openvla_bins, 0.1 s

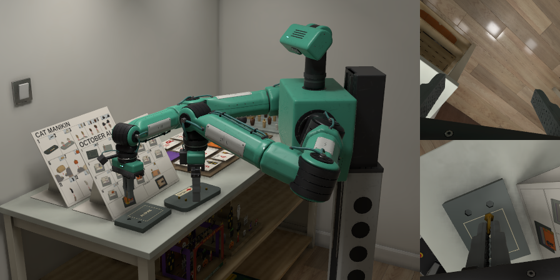R -272 180 1859, 0 95 31, -74 -21 64, 4. L -38 136 1555, 0 95 32, 2 32 -95, 110. Base. Camera 876, 0 -95 -32

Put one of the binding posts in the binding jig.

128 135 130 128 128 128 0 128 128 128 128 128 128 255 128 128 128
